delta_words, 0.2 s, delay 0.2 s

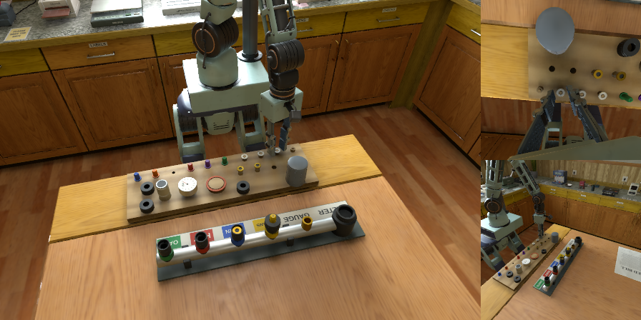R 95 644 694, 0 100 0, -83 0 -56, 31. Base. Camera 694, -1 71 70, 100 2 0

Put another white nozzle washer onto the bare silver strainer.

R up 1 tipaway 0 close 15
